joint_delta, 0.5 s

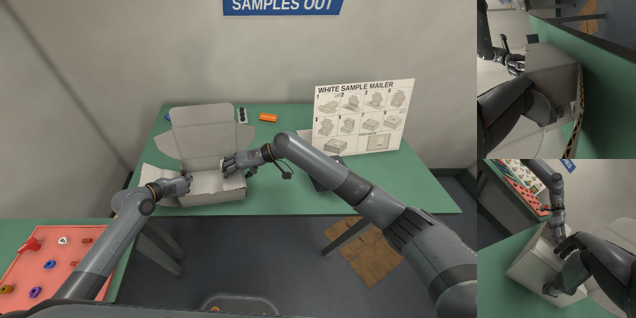R joints 38 34 -46 91 96 -55 -68, 542 28 70, 9 36 -93, -17 92 34, 68, tips 17 5 124, 27 89 125, 6 89 124, -16 89 121. L joints -16 31 -11 119 54 -34 -102, 530 233 43, 84 9 -53, -10 99 2, 0, tips 17 -37 123, 24 -51 125, 6 -50 124, -13 -49 121. Torso joints 678. Base. Head 3 50. Camera 137 2 649, 64 3 -77, 5 -100 0

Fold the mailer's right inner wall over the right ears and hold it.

R577484403497332501609494t500505500i500499499m500498501r500491500 L493514488483551549430500t503476490i499516493m500506497r500502499 T499 B500500500
